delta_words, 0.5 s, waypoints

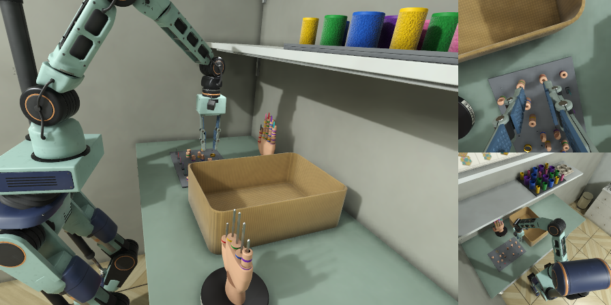R -53 362 927, 0 100 -1, -94 -1 -33, 32. Base. Camera 531, 2 39 92, 100 -6 0

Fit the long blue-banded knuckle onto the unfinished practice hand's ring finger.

R right 15 down 84 away 88 tipaway 0
